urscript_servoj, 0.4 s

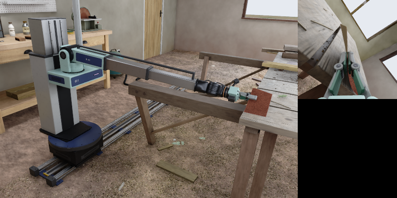R joints -7 84 290 286 -122 -10 -113, 1300 127 819, 100 -2 -1, 0 -57 82, 1. Torso joints 437. Base. Camera 1415 -1205 1301, -47 80 -38, 86 51 3
servoj([-0.1269, 1.4692, 0.290, 0.286, -2.1276, -0.1689, -1.9739])
rq_move(251)
set_torso([0.437])
set_base([0.000, 0.000, 0.0000])

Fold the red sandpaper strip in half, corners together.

servoj([-0.1171, 1.4814, 0.289, 0.284, -2.0439, -0.1539, -1.6847])
rq_move(255)
set_base([0.000, 0.000, 0.0001])
